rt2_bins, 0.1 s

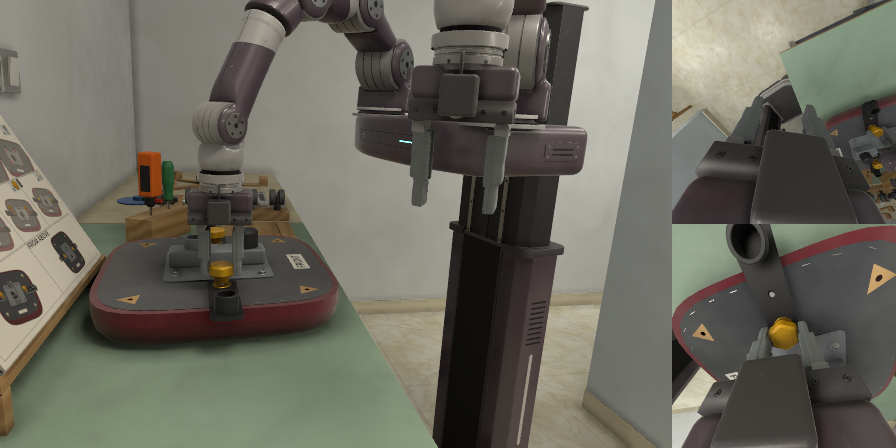R 458 39 897, 0 0 -100, 96 -27 0, 39. L 298 405 1073, 0 0 -100, 70 -71 0, 58. Base. Camera 606 806 1156, -40 -89 -23, -92 40 4

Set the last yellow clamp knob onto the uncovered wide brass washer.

0 128 128 128 128 128 82 164 128 128 128 128 128 128 98 128 128 128
